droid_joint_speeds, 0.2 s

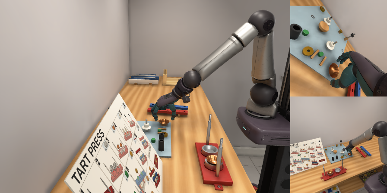R joints -41 22 -27 112 -42 20 50, 534 77 49, 0 -26 -97, 100 0 0, 64, tips 15 7 125, 24 85 125, 6 86 125, -10 40 66, -21 39 59. Torso joints 565. Base. Camera 540 1051 488, 8 -94 -32, -100 -9 0

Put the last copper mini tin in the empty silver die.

[-0.09, 0.15, -0.13, 0.05, -0.09, -0.18, 0.18, 0.51, 0.000, 0.018, 0.001, 0.000, -0.025, 0.001, 0.000, -0.029, 0.001, 0.000, 0.000, 0.000, 0.000, 0.000, 0.000, 0.000, 0.000, 0.000, 0.00]
